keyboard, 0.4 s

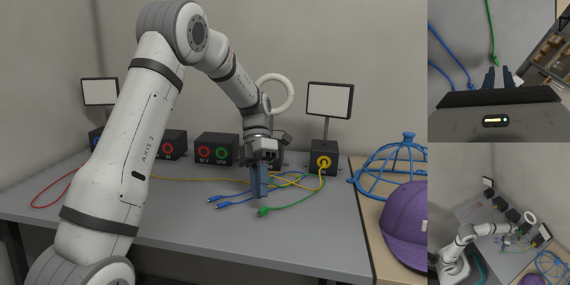R 103 366 700, 0 80 -60, 44 -54 -72, 18. Base. Camera 417, -1 32 95, 100 2 0

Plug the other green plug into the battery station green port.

> f21 w1 k1 e1
